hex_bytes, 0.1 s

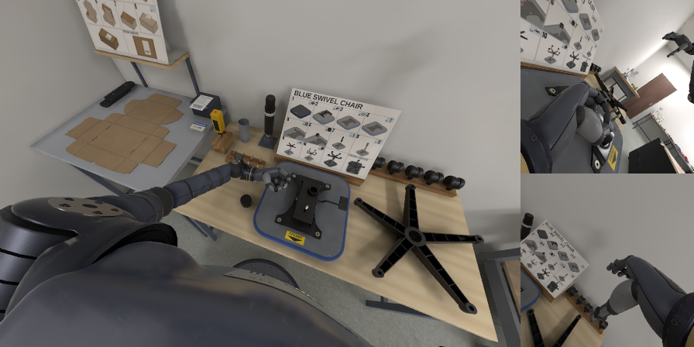R 525 194 222, 1 94 35, 2 -35 94, 94, tips 15 -8 124, 21 101 125, 4 101 125, -13 102 122, -27 99 105. L 94 569 305, 57 0 -82, -82 4 -57, 0, tips 18 -39 106, 19 -54 107, 6 -44 64, -10 -42 58, -22 -42 52. Base. Head 21 57. Camera 728, 0 84 55, 100 0 0

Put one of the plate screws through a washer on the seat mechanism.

8008008008008008000548008008008008008008008008008008008008008008008028407E97EF85C804FF6800800800800800800800800800800800800800800800800800800800800
